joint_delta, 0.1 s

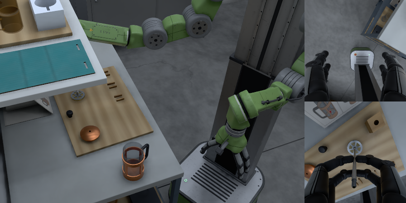R joints 41 17 45 42 133 129 -123, 472 -542 957, 1 -1 -100, -82 -57 0, 1, tips 19 -9 130, 18 8 129, -18 6 129, -18 -5 129. L joints -8 -33 81 65 123 145 -141, 435 144 987, 1 -2 -100, -2 -100 2, 126, tips 18 74 147, 18 -74 147, -18 -74 147, -18 74 147. Torso joints 796. Base. Camera 1134 372 1901, -57 -44 -69, -65 76 4

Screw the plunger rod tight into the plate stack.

R492531442530493512796499t500509495i500486492m500488492r500513492 L499502500498499501500500 B500500500
